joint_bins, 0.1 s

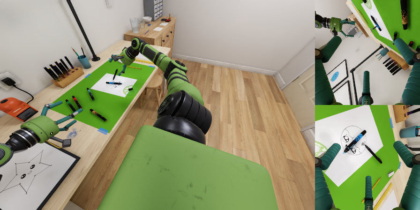R joints 31 70 -11 63 94 -62 49, 562 -577 148, 71 19 -67, 65 17 74, 101. L joints 60 11 -63 81 96 -42 42, 520 -189 172, 8 -93 -35, 10 36 -93, 102. Torso joints 637. Camera 77 -71 549, 22 -58 -78, -93 -36 0

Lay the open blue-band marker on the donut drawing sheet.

done
